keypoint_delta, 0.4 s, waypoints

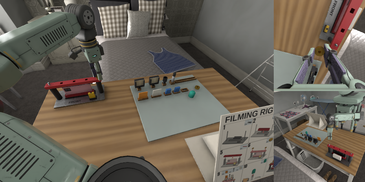R -188 343 446, 1 100 0, -53 0 85, 27. Base. Head -12 46. Camera 531, 0 72 70, 100 0 0

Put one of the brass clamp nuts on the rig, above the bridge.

R407497499504499520490499481 B500500500
